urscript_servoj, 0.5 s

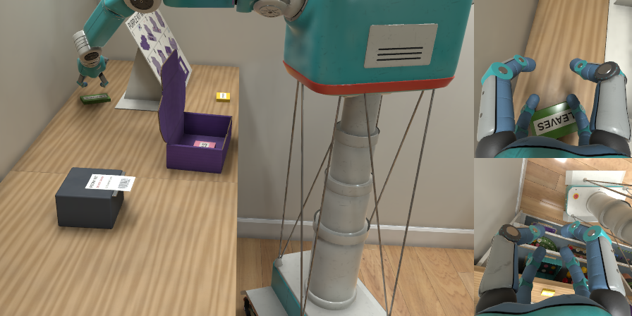R joints 86 48 -84 120 -91 78 133, 361 -135 957, -1 -1 -100, -71 70 0, 32, tips 0 -23 123, 22 0 123, 0 22 123, -22 0 123. L joints 54 84 -108 59 33 29 -155, 488 680 865, 74 -11 -66, 35 -78 52, 59, tips 0 36 123, 37 0 123, 0 -37 124, -36 0 123. Torso joints 479. Base. Camera -1226 811 1433, 84 -31 -45, -32 -95 6
servoj([1.5008, 0.8464, -1.4737, 2.0898, -1.5909, 1.3604, 2.3208]) # right
rq_move(191) # right
set_thumb([0.000, -0.023, 0.123]) # right
set_index([0.022, 0.000, 0.123]) # right
set_middle([0.000, 0.022, 0.123]) # right
set_ring([-0.022, 0.000, 0.123]) # right
servoj([0.9478, 1.4692, -1.8815, 1.0325, 0.5709, 0.5107, -2.7020]) # left
rq_move(135) # left
set_thumb([0.000, 0.036, 0.123]) # left
set_index([0.037, 0.000, 0.123]) # left
set_middle([0.000, -0.037, 0.124]) # left
set_ring([-0.036, 0.000, 0.123]) # left
set_torso([0.479])
set_base([0.000, 0.000, 0.0000])

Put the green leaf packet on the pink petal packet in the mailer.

rq_move(192) # right
set_thumb([0.000, -0.023, 0.122]) # right
servoj([0.9290, 1.3091, -1.9039, 0.8209, 0.5344, 0.5566, -2.6095]) # left
rq_move(136) # left
set_middle([0.000, -0.036, 0.123]) # left
set_ring([-0.037, 0.000, 0.123]) # left
set_base([0.000, 0.000, 0.0002])
